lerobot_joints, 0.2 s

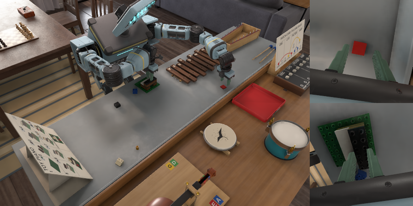R joints 131 4 -89 114 -83 89 13, 337 53 84, 0 0 -100, 99 11 0, 23. L joints 130 41 -103 57 84 -88 -79, 659 451 57, 2 26 -97, 100 -9 0, 47. Torso joints 298. Base. Camera 1292 -659 1039, -55 44 -71, 62 79 0
{"right_j1.pos": 130.9, "right_j2.pos": 4.2, "right_j3.pos": -88.6, "right_j4.pos": 114.0, "right_j5.pos": -82.9, "right_j6.pos": 88.8, "right_j7.pos": 13.4, "right_grip.pos": 21, "left_j1.pos": 130.5, "left_j2.pos": 41.1, "left_j3.pos": -102.8, "left_j4.pos": 57.1, "left_j5.pos": 84.0, "left_j6.pos": -88.4, "left_j7.pos": -79.5, "left_grip.pos": 43, "t1.pos": 298.5, "forward.pos": 0.0, "left.pos": 0.0, "turn_left.pos": 0.0}

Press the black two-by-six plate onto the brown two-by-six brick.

{"right_j1.pos": 130.9, "right_j2.pos": 4.2, "right_j3.pos": -88.6, "right_j4.pos": 113.9, "right_j5.pos": -82.9, "right_j6.pos": 88.8, "right_j7.pos": 13.4, "right_grip.pos": 11, "left_j1.pos": 130.5, "left_j2.pos": 41.1, "left_j3.pos": -102.8, "left_j4.pos": 57.1, "left_j5.pos": 84.0, "left_j6.pos": -88.4, "left_j7.pos": -79.5, "left_grip.pos": 43, "t1.pos": 298.5, "forward.pos": 0.0, "left.pos": 0.0, "turn_left.pos": 0.0}
